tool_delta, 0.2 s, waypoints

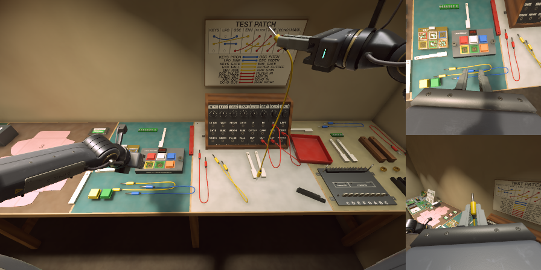R 189 119 453, -65 10 76, 76 0 65, 12. L -242 530 432, 8 85 52, 99 0 -16, 24. Base. Head 0 42. Camera 745, 0 67 74, 100 0 0

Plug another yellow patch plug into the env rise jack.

R500500500500500500488 B500500500 E499500
